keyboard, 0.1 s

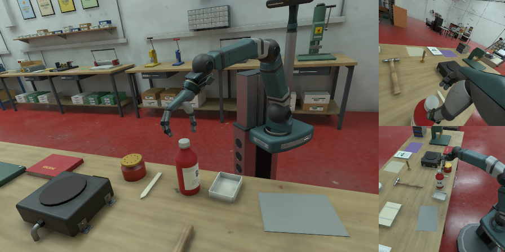R -58 310 653, 7 94 -32, -98 0 -22, 63, tips 15 7 125, 21 85 126, 4 86 125. Camera 556, -4 41 91, 100 10 0

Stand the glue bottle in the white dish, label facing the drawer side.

> d1 f10 s1 x6 thumb 0 2 0 index 0 -3 0 middle 0 -3 0
